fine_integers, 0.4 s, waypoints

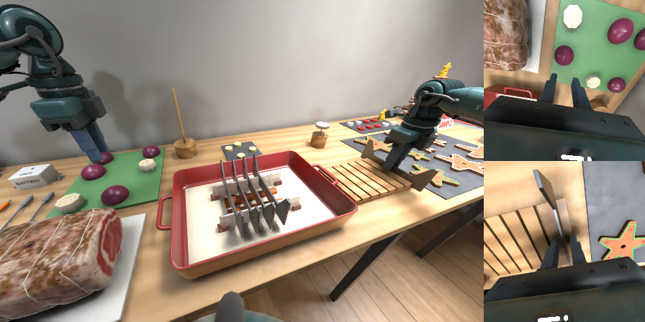R 502 -495 46, 0 0 -100, 26 -97 0, 22. L 448 301 152, 0 0 -100, 97 24 0, 29. Base. Head -3 34. Camera 118 -5 339, 82 -5 -56, -5 -100 0
50157,-49515,4552,31149,4048,39,2201,44759,30097,15160,-19337,-24750,37,2883,0,0,0,-548,6001

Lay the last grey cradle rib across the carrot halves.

50144,-49500,4146,31248,4023,142,2201,44759,30078,15176,-19337,-24753,39,2883,-30,8,0,-544,6000
